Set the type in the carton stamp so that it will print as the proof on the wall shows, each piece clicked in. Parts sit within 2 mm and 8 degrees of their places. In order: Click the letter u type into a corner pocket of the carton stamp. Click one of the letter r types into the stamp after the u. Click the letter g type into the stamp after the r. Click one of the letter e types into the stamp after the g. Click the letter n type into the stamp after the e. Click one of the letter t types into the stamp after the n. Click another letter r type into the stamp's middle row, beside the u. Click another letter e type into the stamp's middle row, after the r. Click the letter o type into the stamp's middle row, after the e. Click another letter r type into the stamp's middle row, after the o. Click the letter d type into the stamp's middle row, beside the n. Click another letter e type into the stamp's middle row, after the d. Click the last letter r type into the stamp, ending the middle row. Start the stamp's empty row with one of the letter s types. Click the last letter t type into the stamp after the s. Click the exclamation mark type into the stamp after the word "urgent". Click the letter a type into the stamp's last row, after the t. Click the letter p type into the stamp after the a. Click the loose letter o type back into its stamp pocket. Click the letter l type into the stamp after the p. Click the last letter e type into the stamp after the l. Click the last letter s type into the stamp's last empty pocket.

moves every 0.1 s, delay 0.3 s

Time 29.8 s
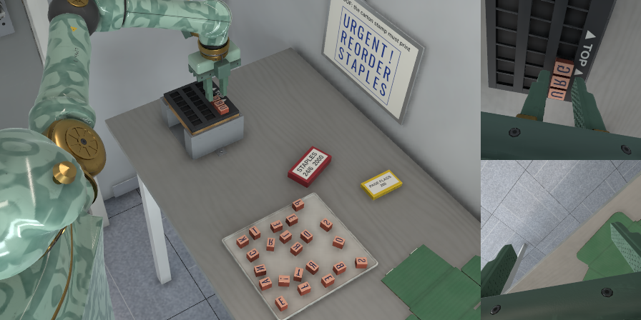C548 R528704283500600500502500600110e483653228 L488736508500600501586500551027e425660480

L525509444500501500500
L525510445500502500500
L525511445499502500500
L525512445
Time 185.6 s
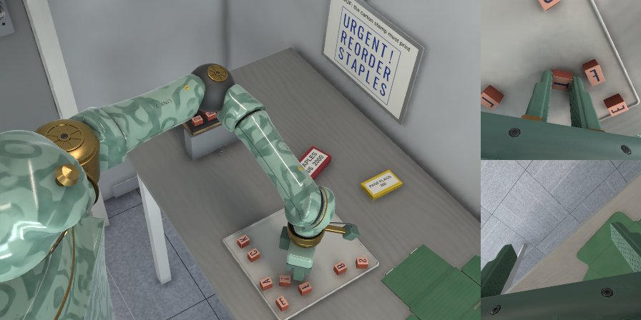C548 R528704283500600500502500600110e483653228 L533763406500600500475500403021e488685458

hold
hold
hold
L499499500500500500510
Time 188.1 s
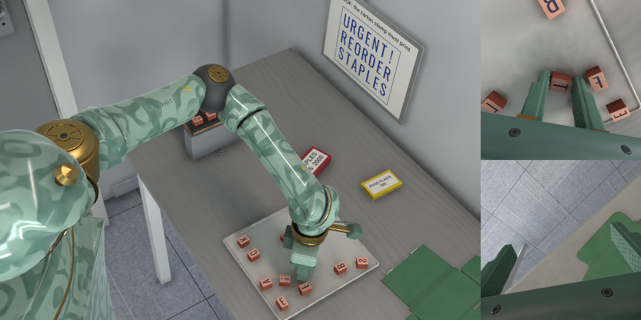C548 R528704283500600500502500600110e483653228 L535763407500600500475500403027e489684457

hold
hold
hold
hold
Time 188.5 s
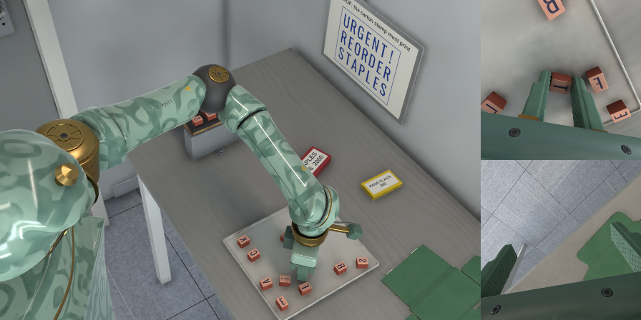C548 R528704283500600500502500600110e483653228 L535763407500600500475500403021e489685457

hold
L500486500
L499472502500499500500
L495464507500495500500
L489462514500490500500
L481463528500483501500
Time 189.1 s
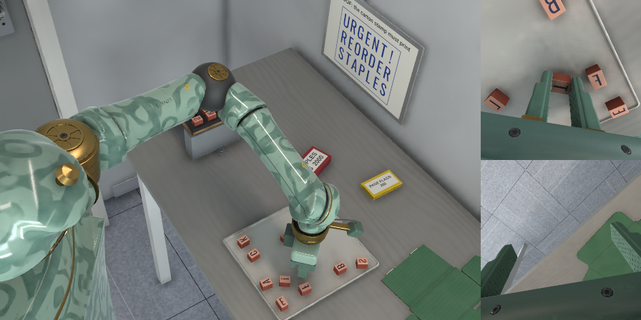C548 R528704283500600500502500600110e483653228 L535760407500600500475500403021e489684458

L473467540500478501500
L468473548500475501500
L466479551500474501500
L465484552500472502500
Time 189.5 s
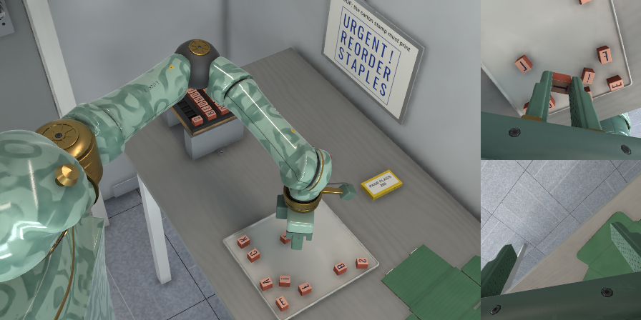C548 R528704283500600500502500600110e483653228 L529744416500600500494500400021e482676465

L465487553500470502500
L465490553501469501500
L464493553501467501500
L464495554500464501500
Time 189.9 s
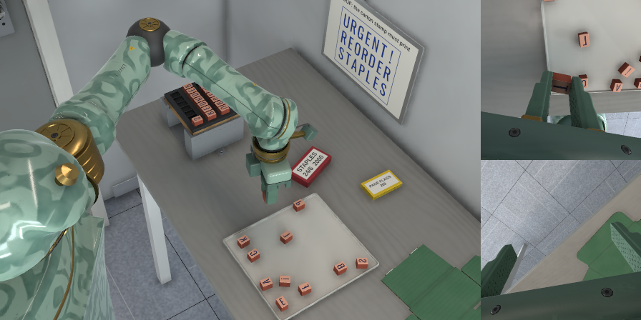C548 R528704283500600500502500600110e483653228 L513735440500600499538499407021e453673479

L464496554500462501500e446508501
L464498554500460501500e451510498
L464500555501459501500e456507493
L464502555500457501500e460504492
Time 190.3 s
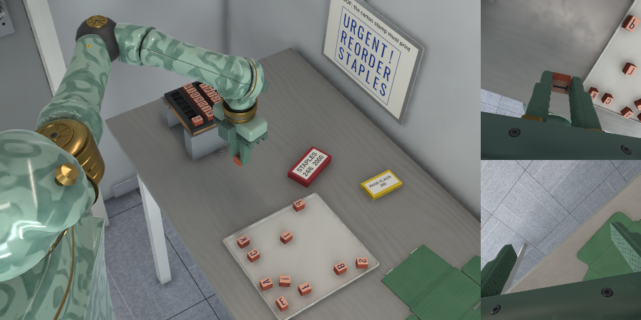C548 R528704283500600500502500600110e483653228 L498732462501600499578499438021e428676482

L464503554500455501500e468502492
L468504549500453501500e473501492
L472507542501454501500e481499494
L480509531501462501500e488498496
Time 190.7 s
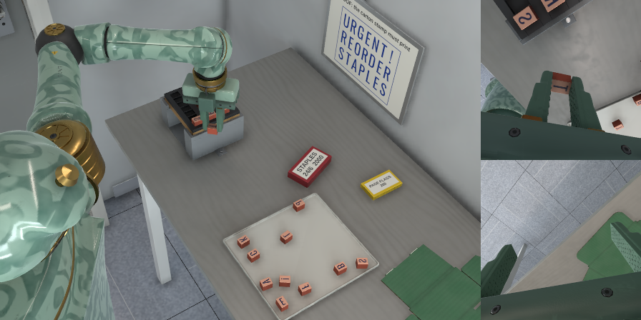C548 R528704283500600500502500600110e483653228 L485733482500600499599499487021e414678479

L487508519500473501500e494498498
L493506509500486500500
L498502503
hold
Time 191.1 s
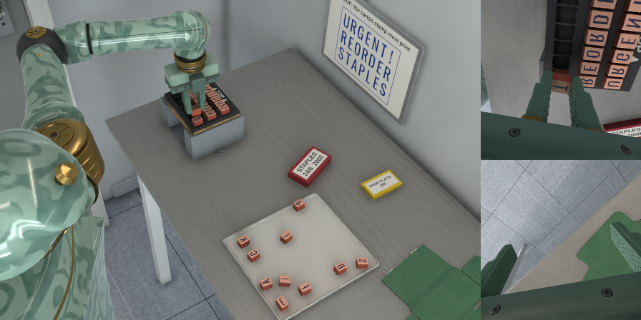C548 R528704283500600500502500600110e483653228 L475736497500600499589500545021e406678477

hold
L500505501
L500511502
L500512501
L500509500500499500500
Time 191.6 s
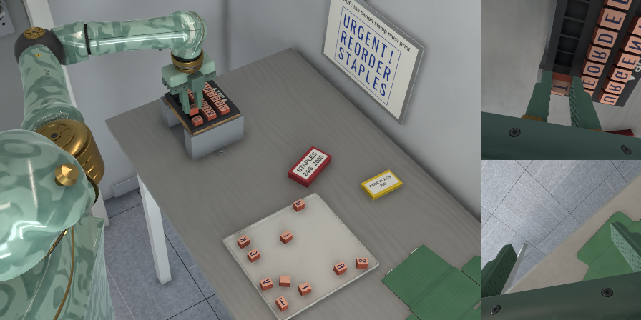C548 R528704283500600500502500600110e483653228 L474737499500600500585500552021e405678477

L500505500
hold
hold
hold
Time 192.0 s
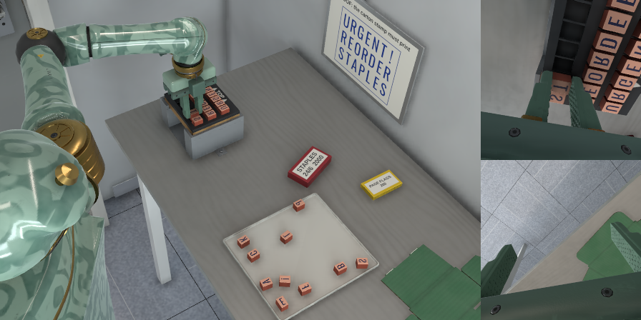C548 R528704283500600500502500600110e483653228 L474741499500600499585500552021e406679477

L500506500501500500500
L500512500
L500510501
L500509501
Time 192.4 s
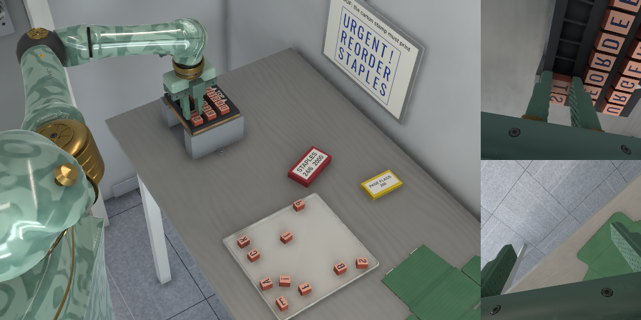C548 R528704283500600500502500600110e483653228 L474742499500600499585501553021e406679477

L500505501
L500502501
L500501501
hold
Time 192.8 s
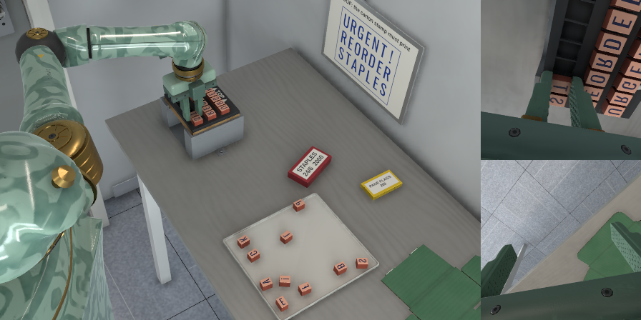C548 R528704283500600501502499600110e483653228 L474743499500600500585500553021e406679477

hold
L500500500
hold
hold
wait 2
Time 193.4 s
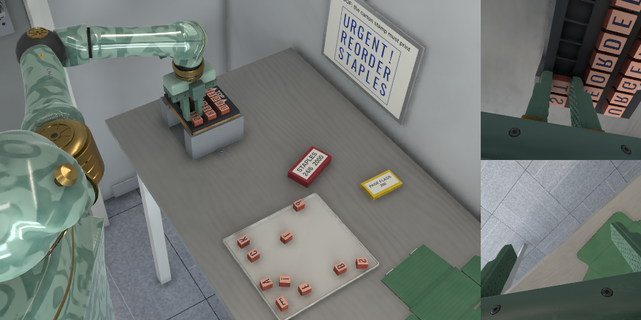C548 R528704283500600500502500600110e483653228 L474743499500600500585500552021e406679477

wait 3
L500500500500500500510
L500500500500500500506
hold
hold
L499497500
L499487500
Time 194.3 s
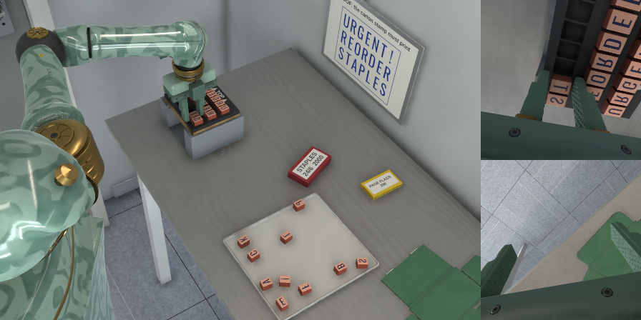C548 R528704283500600500502500600110e483653228 L474743499500600500585500552027e406679477

L502480497
L511484482500503500500
L522493465500506500500e514496505
L529500451500508501500e521500507
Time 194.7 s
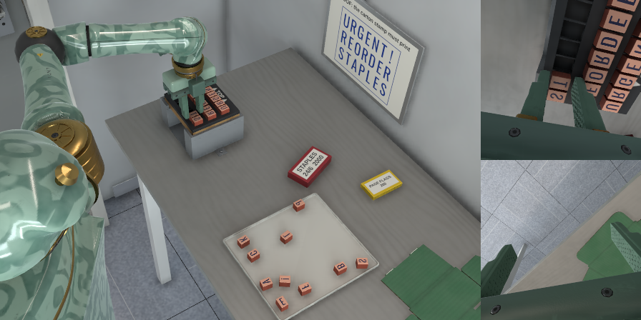C548 R528704283500600500502500600110e483653228 L474739499500600500585500552027e405678477

L532503444499509500500
L533506441499510500500
L532507440499510500500
L531508439499510500500
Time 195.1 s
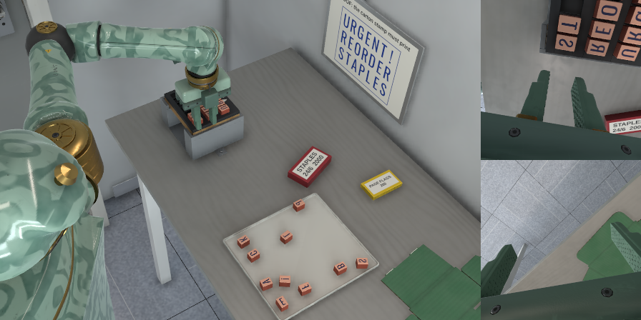C548 R528704283500600500502500600110e483653228 L484737483500600500590500545027e411676478

L531508440500510500500
L531509439500511500500
L531510439499511500500
L530511439499510499500e564500487
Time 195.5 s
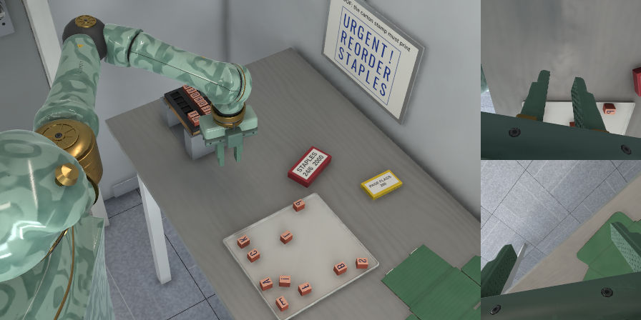C548 R528704283500600500502500600110e483653228 L498740458499600500595501531027e428675482

L530512439499510499500e564501481
L530511440499510499500
L527513440499510500500
L524513446500510500500
